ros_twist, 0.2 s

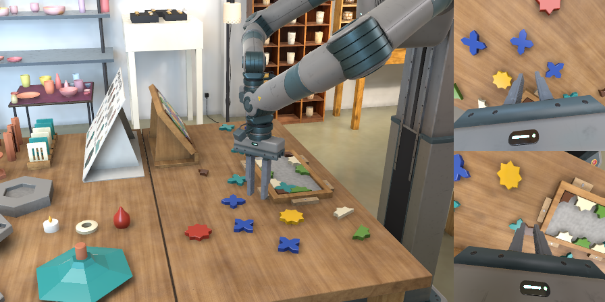R 432 -200 73, 0 0 -100, -19 98 0, 23. L 534 200 64, 0 0 -100, 71 -71 -1, 31. Base. Camera 893 1300 683, -22 -89 -40, -97 24 1

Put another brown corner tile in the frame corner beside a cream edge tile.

right_twist: {linear: {x: -0.002, y: 0.175, z: -0.027}, angular: {x: -0.01, y: -0.04, z: -0.47}}
right_gripper: {position: 0.000}
left_twist: {linear: {x: 0.087, y: 0.131, z: -0.025}, angular: {x: 0.00, y: 0.02, z: -0.76}}
left_gripper: {position: 0.031}
cmd_vel: {linear: {x: 0.000, y: 0.000}, angular: {z: 0.00}}
